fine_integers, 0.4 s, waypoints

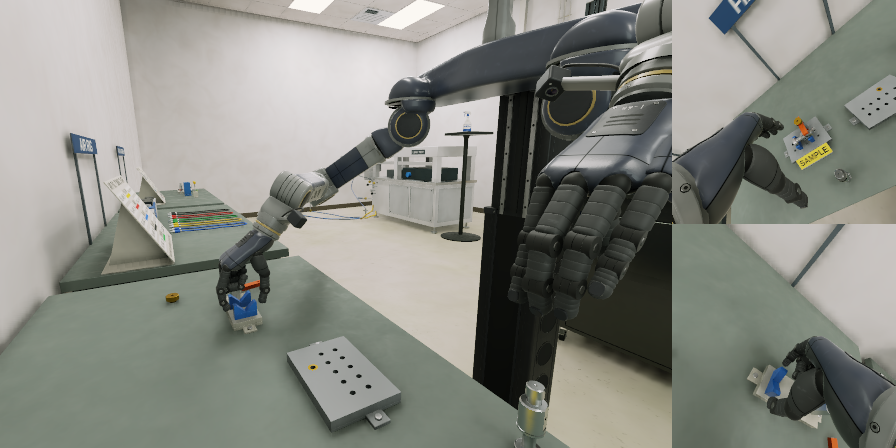R 548 -127 899, 0 0 -100, 100 1 0, 35, tips 15 12 124, 15 81 125, 6 44 74, -10 40 66, -21 39 60. L 374 358 1078, 0 0 -100, -100 0 0, 96, tips 15 12 123, 21 -106 124, 4 -106 125, -13 -107 122, -28 -104 102. Base. Camera 660 497 1178, -44 -87 -21, -89 46 -2
54813,-12703,89934,-22106,-22322,68,3516,1527,1235,12430,1542,8130,12509,596,4371,7435,-964,4039,6641,-2115,3907,5988,37399,35837,107763,22201,-22190,-14,9600,1505,1204,12307,2108,-10567,12423,400,-10621,12530,-1252,-10689,12155,-2813,-10437,10222,0,0,0

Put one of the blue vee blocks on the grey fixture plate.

54780,-12813,89265,-22129,-22319,7,3570,1531,1176,12437,1544,8149,12510,597,4374,7464,-972,4072,6642,-2137,3904,5946,37388,35812,107780,22208,-22196,-10,9600,1505,1204,12307,2108,-10567,12423,400,-10621,12530,-1252,-10689,12154,-2813,-10437,10222,-19,-23,0
